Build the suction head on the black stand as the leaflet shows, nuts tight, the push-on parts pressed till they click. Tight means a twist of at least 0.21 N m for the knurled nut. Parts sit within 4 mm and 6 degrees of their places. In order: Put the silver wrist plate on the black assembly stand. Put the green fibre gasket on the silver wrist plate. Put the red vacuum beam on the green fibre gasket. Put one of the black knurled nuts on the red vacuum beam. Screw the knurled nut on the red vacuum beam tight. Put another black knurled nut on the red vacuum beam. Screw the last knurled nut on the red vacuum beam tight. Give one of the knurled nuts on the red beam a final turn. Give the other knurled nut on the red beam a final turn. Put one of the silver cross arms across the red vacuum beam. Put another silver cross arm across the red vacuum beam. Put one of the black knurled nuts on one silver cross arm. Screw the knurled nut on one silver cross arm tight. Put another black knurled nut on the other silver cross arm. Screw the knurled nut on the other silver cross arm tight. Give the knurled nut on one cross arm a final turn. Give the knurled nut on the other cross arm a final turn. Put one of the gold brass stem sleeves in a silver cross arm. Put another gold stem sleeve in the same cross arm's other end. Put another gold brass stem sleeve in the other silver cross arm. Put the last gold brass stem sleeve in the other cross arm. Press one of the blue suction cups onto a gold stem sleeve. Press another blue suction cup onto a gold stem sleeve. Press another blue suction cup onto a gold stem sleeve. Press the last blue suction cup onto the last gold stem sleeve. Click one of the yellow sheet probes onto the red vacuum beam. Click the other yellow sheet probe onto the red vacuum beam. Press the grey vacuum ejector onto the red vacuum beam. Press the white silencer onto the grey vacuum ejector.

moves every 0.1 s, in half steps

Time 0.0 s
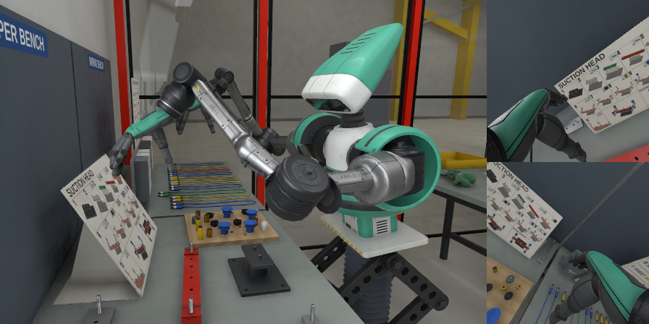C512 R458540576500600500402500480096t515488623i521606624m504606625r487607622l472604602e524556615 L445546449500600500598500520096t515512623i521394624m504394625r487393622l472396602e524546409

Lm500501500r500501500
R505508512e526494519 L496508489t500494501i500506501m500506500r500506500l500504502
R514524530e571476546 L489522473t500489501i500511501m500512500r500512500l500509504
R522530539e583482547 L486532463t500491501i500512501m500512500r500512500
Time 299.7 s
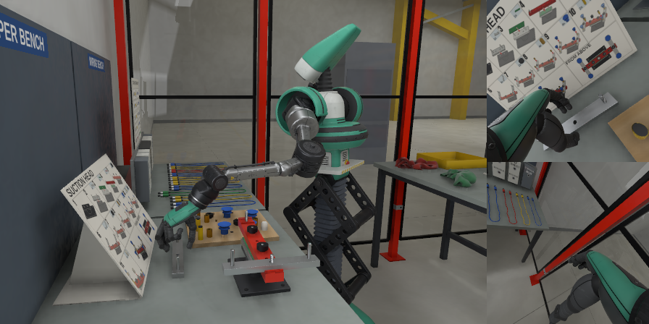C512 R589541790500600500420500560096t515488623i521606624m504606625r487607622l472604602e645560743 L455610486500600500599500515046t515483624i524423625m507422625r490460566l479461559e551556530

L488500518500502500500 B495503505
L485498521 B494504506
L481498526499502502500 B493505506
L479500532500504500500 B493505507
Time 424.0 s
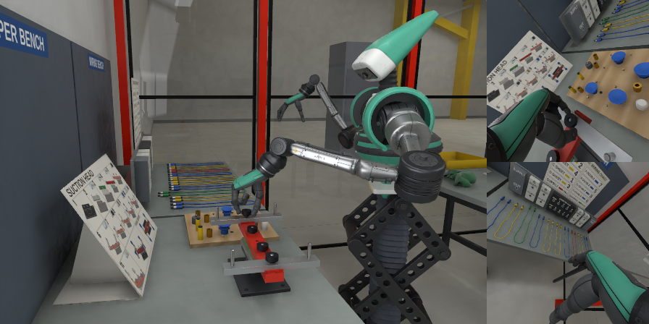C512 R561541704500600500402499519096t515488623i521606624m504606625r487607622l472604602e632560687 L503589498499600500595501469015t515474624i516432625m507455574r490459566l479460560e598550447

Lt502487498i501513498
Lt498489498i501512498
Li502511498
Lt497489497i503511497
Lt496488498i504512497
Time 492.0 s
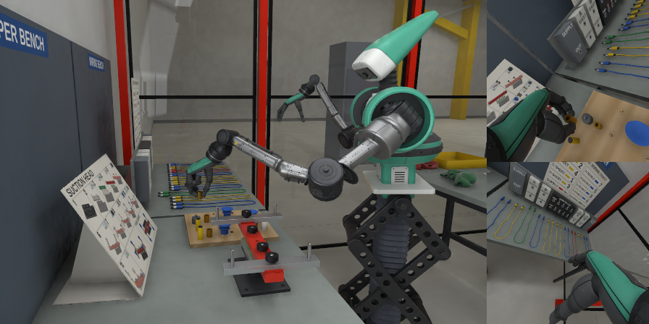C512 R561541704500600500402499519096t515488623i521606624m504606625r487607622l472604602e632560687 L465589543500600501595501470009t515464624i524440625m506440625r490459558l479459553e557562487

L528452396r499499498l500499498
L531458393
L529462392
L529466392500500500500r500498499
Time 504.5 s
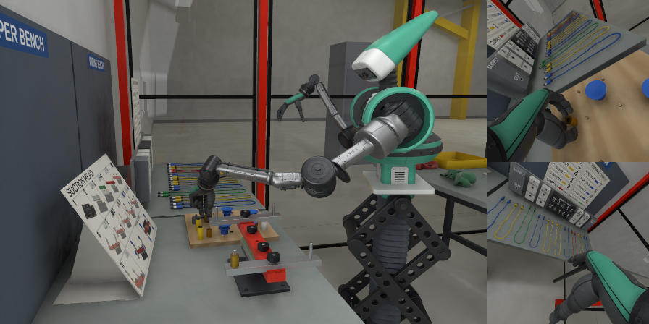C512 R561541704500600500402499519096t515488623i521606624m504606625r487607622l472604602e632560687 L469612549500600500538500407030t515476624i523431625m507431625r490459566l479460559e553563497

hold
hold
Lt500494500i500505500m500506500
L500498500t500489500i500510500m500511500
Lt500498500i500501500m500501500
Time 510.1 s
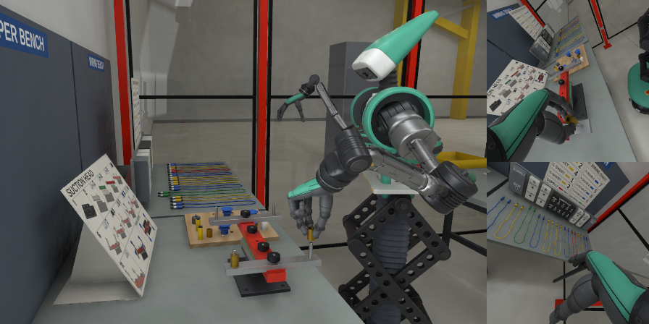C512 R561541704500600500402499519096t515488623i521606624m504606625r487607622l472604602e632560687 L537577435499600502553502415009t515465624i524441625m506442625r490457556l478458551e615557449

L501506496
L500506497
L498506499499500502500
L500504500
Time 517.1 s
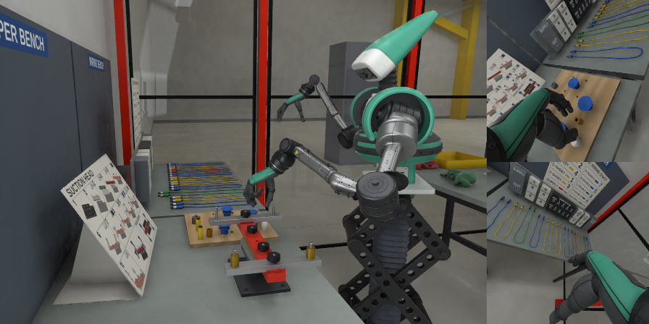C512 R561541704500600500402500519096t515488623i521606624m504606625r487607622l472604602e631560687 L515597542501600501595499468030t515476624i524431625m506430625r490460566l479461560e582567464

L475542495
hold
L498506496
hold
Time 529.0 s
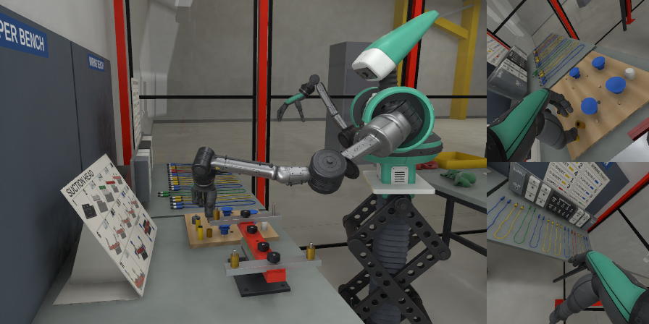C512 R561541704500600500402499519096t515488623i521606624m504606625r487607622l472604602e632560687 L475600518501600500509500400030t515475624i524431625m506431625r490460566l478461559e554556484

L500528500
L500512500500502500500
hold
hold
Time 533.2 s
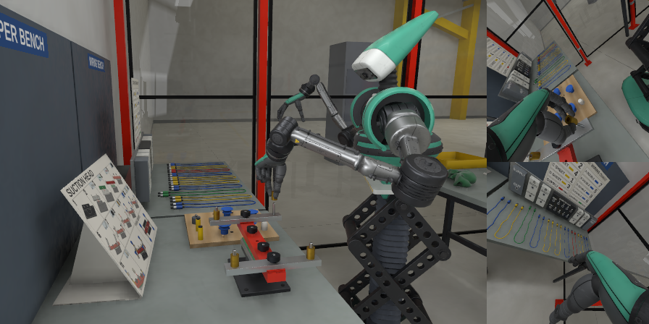C512 R561541704499600500402499519096t515488623i521606624m504606625r487607622l472604602e631560687 L523577504499600502520502402008t515466624i524442625m505443625r490458556l478458551e599552448

hold
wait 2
L501500498
L500502497501498498500
L500506497503498500500t499489496r500499500
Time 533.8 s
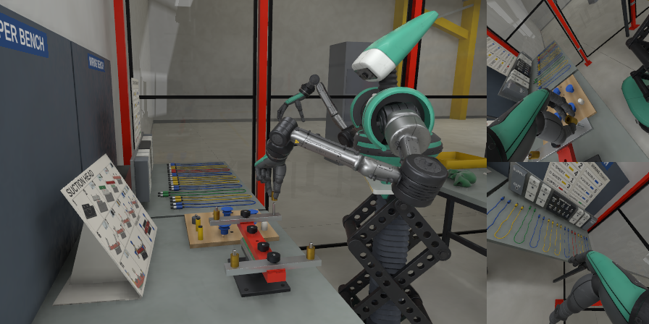C512 R561541704500600500402499519096t515488623i521606624m504606625r487607622l472604602e631560687 L523577503500600503521503402008t515466624i524442625m505443625r490458556l478458551e599552448

L500506497503500500500
L500506497
L500504497
L500504500
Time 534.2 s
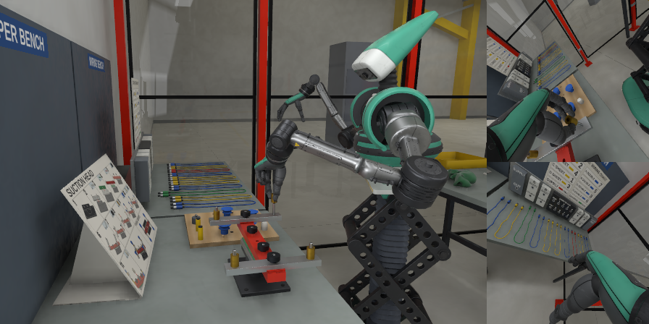C512 R561541704500600500402499519096t515488623i521606624m504606625r487607622l472604602e631560687 L523578503500600504521504402008t514466624i524442625m505443625r490457556l478458551e599553448

L500504500
L500506500
L500506500
L500506500
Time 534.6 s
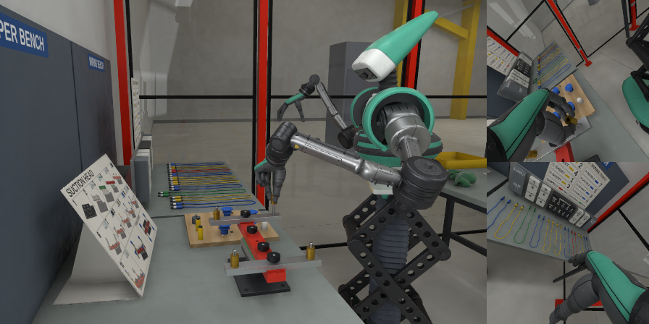C512 R561541704500600500402499519096t515488623i521606624m504606625r487607622l472604602e631560687 L523580503499600503521504402008t514466624i524442625m505443625r490457556l478458551e599554448

L500508500
L500510500
L500510500
L500512500
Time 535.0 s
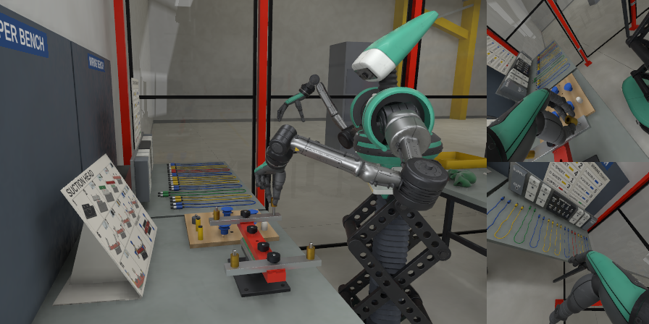C512 R561541704500600500402499519096t515488623i521606624m504606625r487607622l472604602e631560687 L523582503499600504521504402008t514466624i524442625m505443625r490457556l478458551e600554449

L500512500
L501512498
L501510498
L500510500
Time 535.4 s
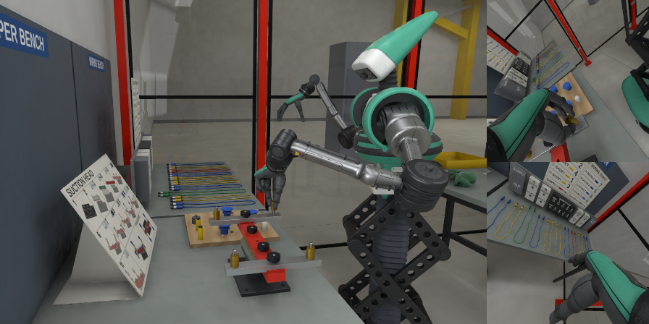C512 R561541704500600500402499519096t515488623i521606624m504606625r487607622l472604602e631560687 L523584503499600503521504402008t514466624i524442625m505443625r490457556l478458551e601555449

L500510500
L500510500
L500510500
L500510500
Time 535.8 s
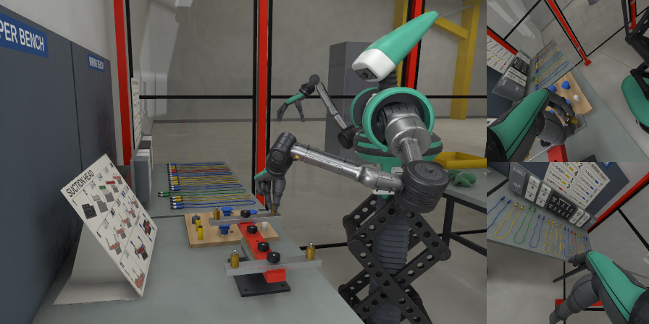C512 R561541704500600500402499519096t515488623i521606624m504606625r487607622l472604602e631560687 L523586503500600503521504402008t514466624i524442625m505443625r490457556l478458551e601556449

L500508500
L500506500
L500504500m501506496
L500504500
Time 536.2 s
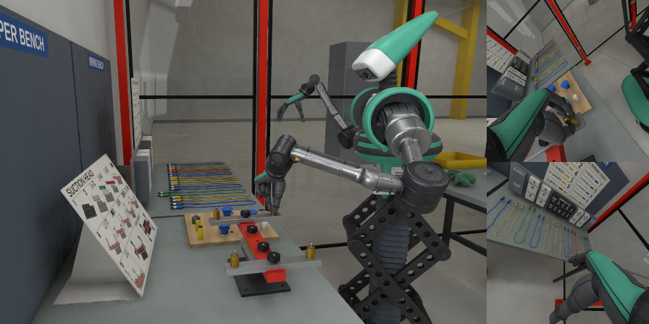C512 R561541704500600500402499519096t515488623i521606624m504606625r487607622l472604602e631560687 L523588503499600504521504402009t514466624i524442625m506443625r490457556l478458551e601557450

hold
hold
hold
Lt500493498i499503499m499503499
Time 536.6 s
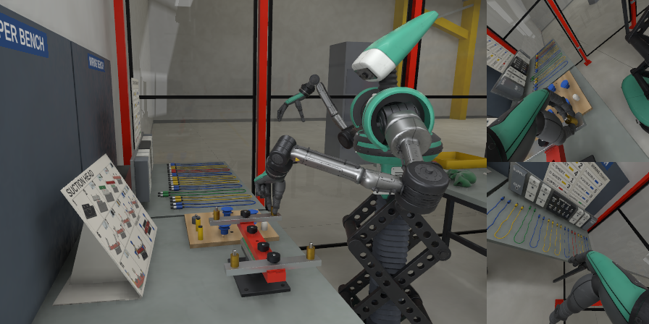C512 R561541704500600500402499519096t515488623i521606624m504606625r487607622l472604602e631560687 L523588503499600504521504402009t514466624i524442625m507443624r490457556l478458551e601557450

Lt500499500i500501500m500501500
Lt500501500i500499500m500499500
Lt500502500i500498500m501498500
Lt500502500i500498500m500498500
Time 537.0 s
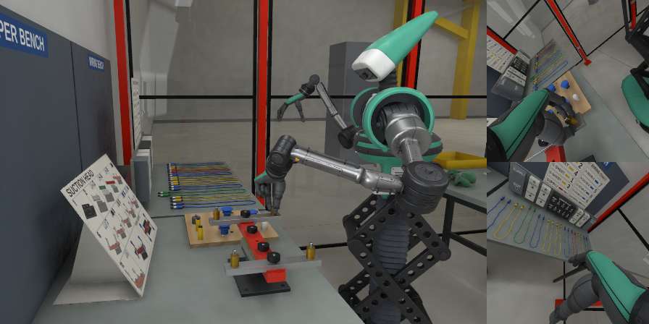C512 R561541704500600500402499519096t515488623i521606624m504606625r487607622l472604602e631560687 L523588503499600503521504402013t514469624i524440625m507441625r490457556l478458551e601557450

Lt500502500i500497500m500497500
Lt500504500i500494500m500494500r500501502l500501501
Lt501503500m500494500r500500504l501502505
Lr500501504l500501504
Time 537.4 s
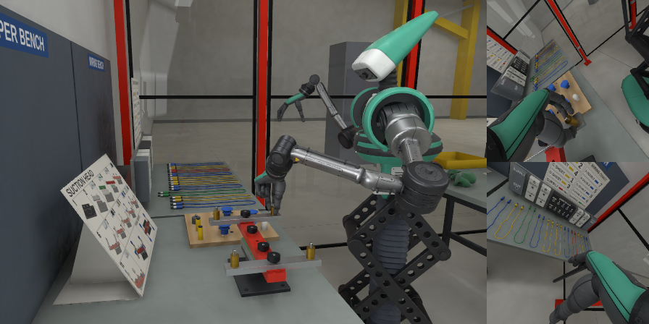C512 R561541704500600500402499519096t515488623i521606624m504606625r487607622l472604602e631560687 L523588503499600503521504402023t514472624i524434625m507435625r490457559l478460554e601557450

Lt501501500i499499500r500503504l501502504
Li499499500m499499501r500503504l501502503
Lr500501505l501501503
hold
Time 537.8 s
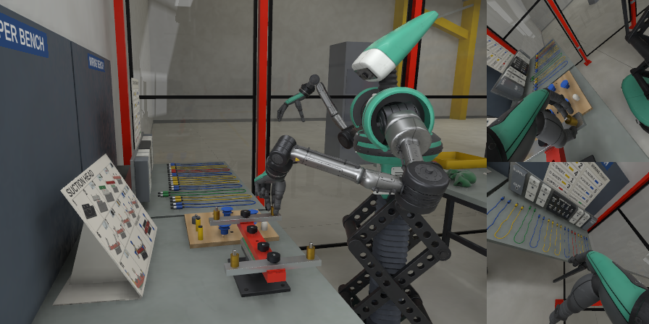C512 R561541704500600500402499519096t515488623i521606624m504606625r487607622l472604602e631560687 L523588503499600504521504402024t515473624i523433625m506433625r490460565l479461558e601557450

Lr500500502l500500501
Lr500500501l500500501
L500488500t500506501i500495500m500495500l500500501
L500464500t500512501i500489500m500489500
L493444502500492500500t500515500i500486500m500486500
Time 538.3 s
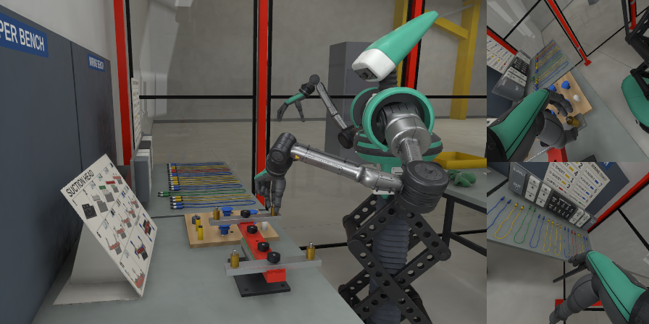C512 R561541704500600500402499519096t515488623i521606624m504606625r487607622l472604602e631560687 L523587503500600503521504402031t515476624i523430625m506430626r490460566l479461559e601556449

L482438509500478500500e486472491
L469450519500468500500
L454474527500462500500
L445502532500460500500
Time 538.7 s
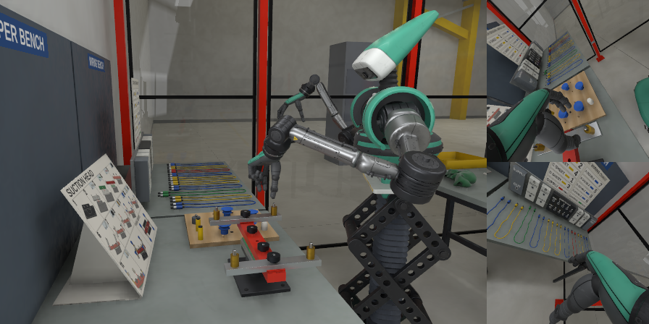C512 R561541704499600500402499519096t515488623i521606624m504606625r487607622l472604602e632560687 L517575506499600503540503409056t515489624i523418625m506418626r490460566l479461559e597549448

L439518533500460500500
L442528530500458500500
L445536530500458500500
L447540529499460502500
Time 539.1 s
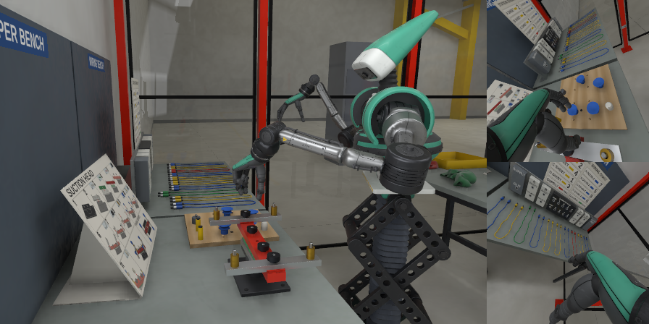C512 R561541704500600500402499519096t515488623i521606624m504606625r487607622l472604602e632560687 L505581513500600502566501424056t515489624i523418625m506418626r490460566l479461559e589546449

L447542529499460502500
L450546529499458502500
L452548530500458500500
L453548529500460500500
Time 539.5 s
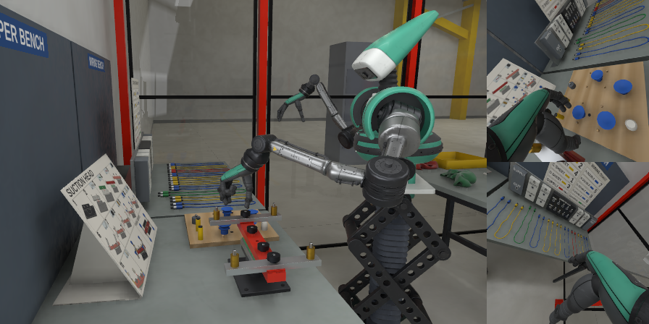C512 R561541704500600500402499519096t515488623i521606624m504606625r487607622l472604602e632560687 L494590519500600501585500447056t515489624i523418625m506418626r490460566l479461559e582556456

L457550527499460502500
L464550522499466502500
L470548517499478502500
L480538512499490502500
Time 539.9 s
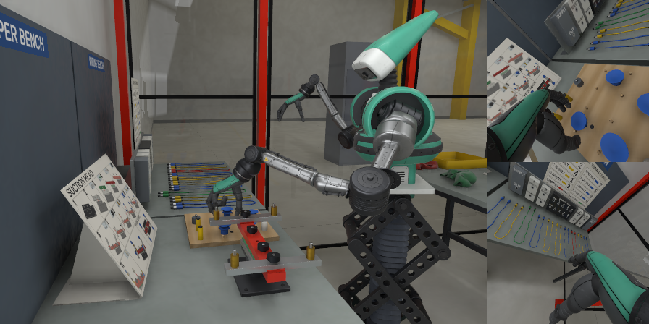C512 R561541704500600500402499519096t515488623i521606624m504606625r487607622l472604602e632560687 L486600524500600501595500468056t515489624i523418625m506418626r490460566l479461559e577564465

L492520506500496500500
hold
hold
hold
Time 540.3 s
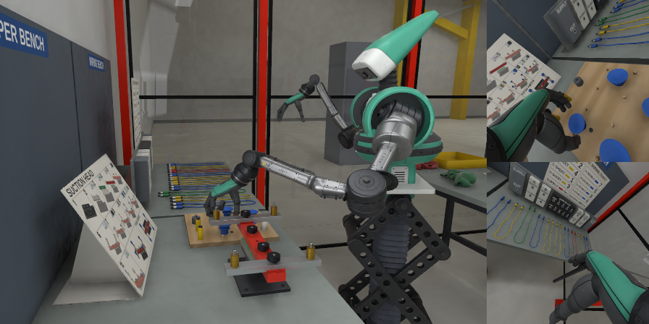C512 R561541704500600500402499519096t515488623i521606624m504606625r487607622l472604602e632560687 L485602524500600501595500469056t515489624i523418625m506418626r490460566l479461559e576565466

hold
hold
hold
L502516501
L503532500499500502500
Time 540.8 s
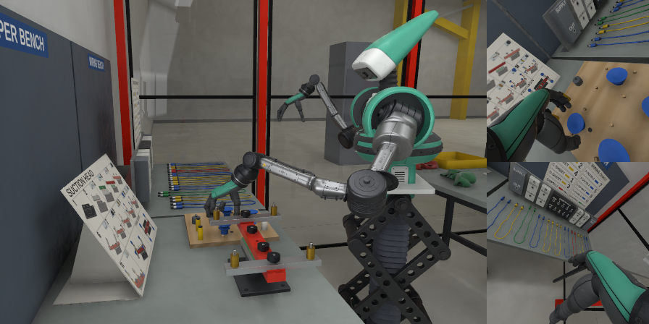C512 R561541704500600500402499519096t515488623i521606624m504606625r487607622l472604602e632560687 L486605525500600501595500469056t515489624i523418625m506418626r490460566l479461559e576566466

L503540500
L500534500
L500520500
hold
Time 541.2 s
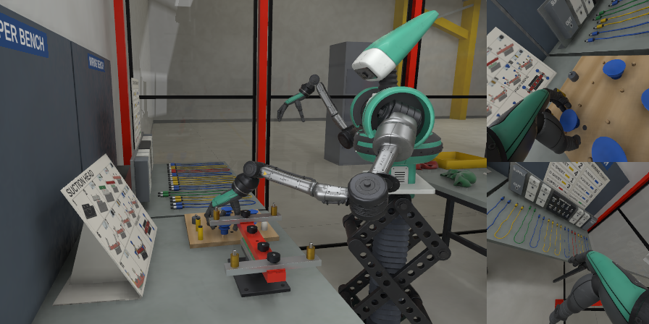C512 R561541704500600500402499519096t515488623i521606624m504606625r487607622l472604602e632560687 L486610525500600500595500469056t515489624i523418625m506418626r490460566l479461559e578568467

hold
Lt500496500i500503500m500503500
L500498500498500499500t500491500i500508500m500509500
Lt500487500i500512500m500512500
L500500500t500489500i500512500m500513500
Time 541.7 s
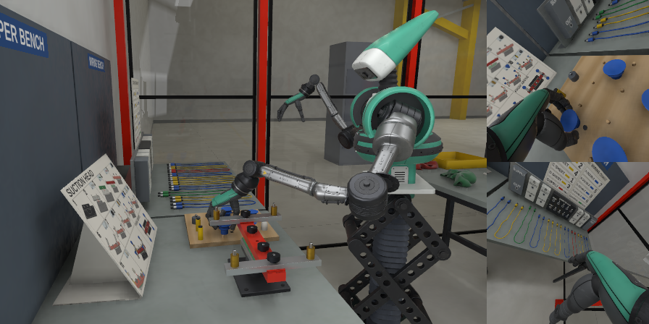C512 R561541704500600500402499519096t515488623i521606624m504606625r487607622l472604602e632560687 L486610524500600499595500469040t515481624i523426625m506426626r490460566l479461559e577568467

Lt500491500i500505500m500506500
Lt500498500i500505500m500504500
L501496498t501496499i500503499m500503498r500500499
L501478498t501488497i499507498m500507497r500500497l500499498
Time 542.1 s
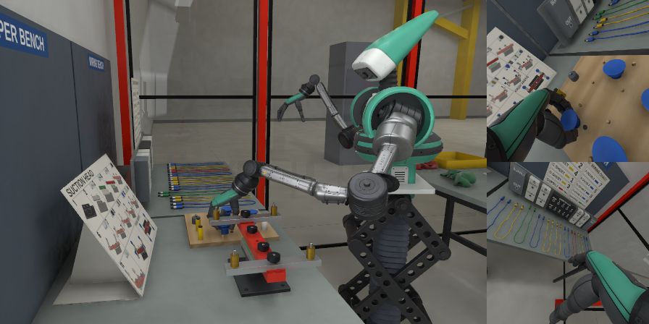C512 R561541704500600500402499519096t515488623i521606624m504606625r487607622l472604602e632560687 L486610524500600499595500469029t515476624i524432625m506433625r490460565l479461559e578568467

L501454496t502481494i499509497m500509496l501500497
L502424488t501482495r500500497l501499497
L502406478t501482495i499511497m500509497r500500497l501499498
L503402461r500500497l500500498
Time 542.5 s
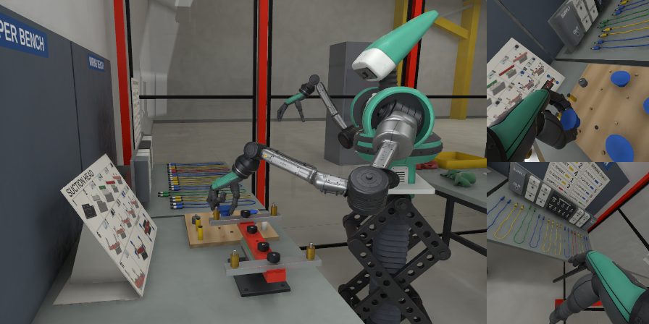C512 R561541704500600500402499519096t515488623i521606624m504606625r487607622l472604602e632560687 L486593521500600499595500469026t515474624i524432625m506434625r490460561l479460555e576563464

L506408445499500502500i498511498r500500497l500500498
L509418430
L511428421r500499497l500499498
L511438411500500500500
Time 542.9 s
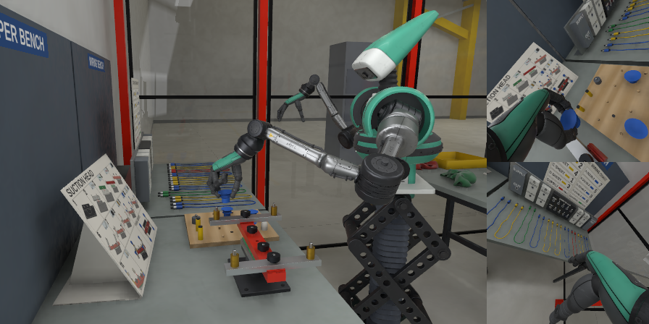C512 R561541704500600500402499519096t515488623i521606624m504606625r487607622l472604602e632560687 L488577506499600499595501470026t515474624i524432625m506434625r491459558l479460553e579554456

L511446405500500503500
L510458400r499499499l500499498
L511466398
L511474395499500502500
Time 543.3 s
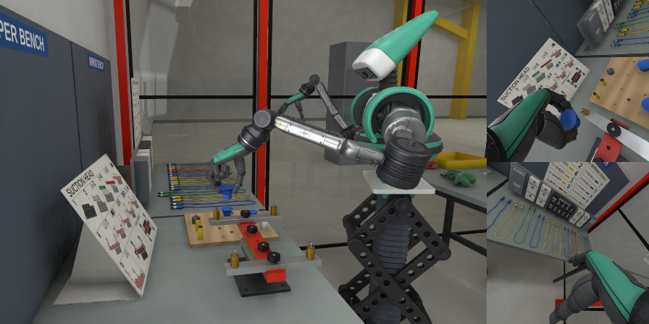C512 R561541704499600500402499519096t515488623i521606624m504606625r487607622l472604602e632560687 L489568484497600499595503470026t515474624i524432625m506434625r490458557l478459551e589542448

L511480395t502483495r500499499
L512486394
L512492391
L512498391497500500500
